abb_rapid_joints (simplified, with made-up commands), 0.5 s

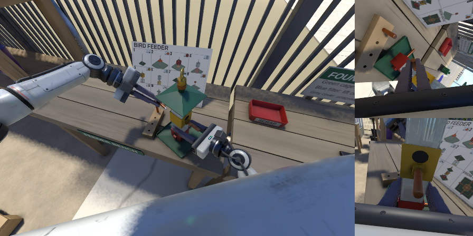R joints -28 3 -3 128 -127 39 -53, 427 -89 96, 79 56 -24, 57 -82 0, 52. L joints 78 24 -87 62 132 -69 -139, 525 -12 149, -22 -75 -62, 36 -66 66, 10. Torso joints 403. Base. Head -12 54. Camera 142 -15 543, 58 -13 -81, -21 -98 0
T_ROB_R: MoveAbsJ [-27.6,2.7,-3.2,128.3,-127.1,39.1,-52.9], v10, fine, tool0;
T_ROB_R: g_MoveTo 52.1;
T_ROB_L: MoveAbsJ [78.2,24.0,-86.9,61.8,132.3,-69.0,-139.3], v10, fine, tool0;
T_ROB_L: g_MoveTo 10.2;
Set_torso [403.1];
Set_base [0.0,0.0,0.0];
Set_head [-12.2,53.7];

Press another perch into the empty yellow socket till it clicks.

T_ROB_R: MoveAbsJ [-27.5,2.5,-3.1,128.7,-127.6,39.6,-52.4], v10, fine, tool0;
T_ROB_R: g_MoveTo 44.7;
T_ROB_L: MoveAbsJ [78.8,24.7,-88.7,65.1,136.4,-67.0,-134.9], v50, fine, tool0;
T_ROB_L: g_MoveTo 0.4;
Set_torso [400.7];
